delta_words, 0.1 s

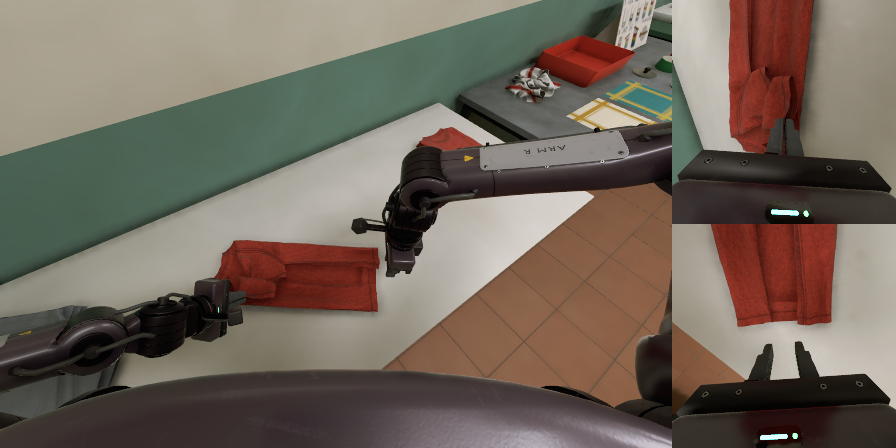R 130 551 272, -1 100 0, 6 0 100, 31. L -225 586 206, 22 83 52, -5 54 -84, 3. Base. Head 0 54. Camera 638, 0 81 58, 100 0 0

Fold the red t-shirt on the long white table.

R right 0 L right 1 up 13 away 9 tipnear 5 tipleft 1 open 1 B500500500 E500499
